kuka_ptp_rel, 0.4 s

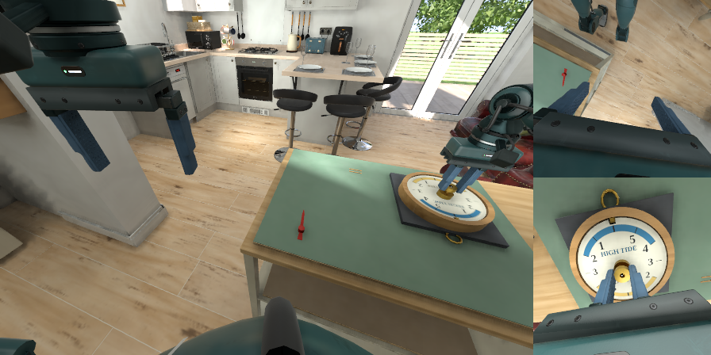R joints 96 63 -91 76 -88 95 -153, 504 -443 83, 0 0 -100, 22 98 0, 25. L joints 112 45 -66 118 -55 115 -96, 307 174 270, 0 0 -100, 0 100 0, 110. Torso joints 361. Base. Camera 115 5 409, 77 4 -63, 6 -100 0

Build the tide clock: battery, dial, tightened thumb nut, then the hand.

R: PTP_REL {A1 -0.70, A2 0.10, A3 -0.14, A4 0.15, A5 -0.14, A6 -0.81, A7 0.03}
R: GRIP(0.1)
